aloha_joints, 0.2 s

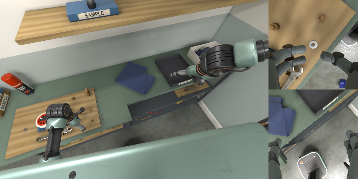R joints -20 126 141 -117 47 14, 418 -340 1127, 40 -12 -91, -43 -90 -7, 126, tips 0 -75 146, 12 74 147, -12 74 147. L joints -11 15 114 15 -103 44, 354 292 871, 0 0 -100, -79 -62 0, 26, tips 0 22 129, 12 -21 131, -12 -21 131. Torso joints 827. Base. Camera 120 -12 1574, 52 -9 -85, -17 -99 0
[-0.191, 0.256, 1.993, 0.260, -1.791, 0.772, 0.20, 0.000, 0.022, 0.129, 0.012, -0.021, 0.131, -0.012, -0.021, 0.131, -0.352, 2.200, 2.468, -2.042, 0.816, 0.251, 1.00, 0.000, -0.075, 0.146, 0.012, 0.074, 0.147, -0.012, 0.074, 0.147, 0.827, 0.000, 0.000, 0.000]

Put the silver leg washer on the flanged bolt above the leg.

[-0.190, 0.253, 1.987, 0.257, -1.786, 0.769, 0.21, 0.000, 0.022, 0.130, 0.012, -0.021, 0.131, -0.012, -0.021, 0.131, -0.352, 2.201, 2.468, -2.042, 0.816, 0.251, 1.00, 0.000, -0.075, 0.146, 0.012, 0.074, 0.147, -0.012, 0.074, 0.147, 0.827, 0.000, 0.000, 0.000]
